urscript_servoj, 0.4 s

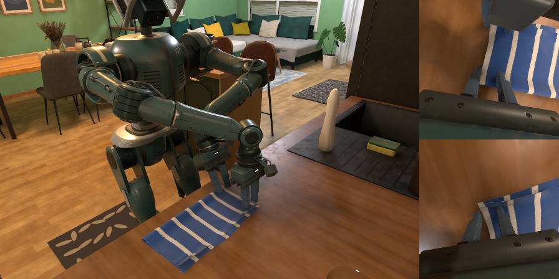R joints 91 13 -112 66 -85 68 52, 570 -72 19, 10 -2 -100, 2 -100 2, 30. L joints 86 0 -107 91 -123 75 -79, 468 -77 22, 46 -1 -89, 2 -100 2, 30. Torso joints 427. Camera 968 -625 566, -63 63 -46, 71 70 -2
servoj([1.5955, 0.2194, -1.9559, 1.1535, -1.4815, 1.1920, 0.9106]) # right
rq_move(186) # right
servoj([1.5011, 0.0063, -1.8647, 1.5818, -2.1478, 1.3176, -1.3817]) # left
rq_move(186) # left
set_torso([0.427])

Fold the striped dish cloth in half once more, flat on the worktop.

servoj([1.5726, 0.2081, -1.9608, 1.1262, -1.4879, 1.1770, 0.8992]) # right
servoj([1.4835, -0.0016, -1.8767, 1.5482, -2.1591, 1.2954, -1.3934]) # left
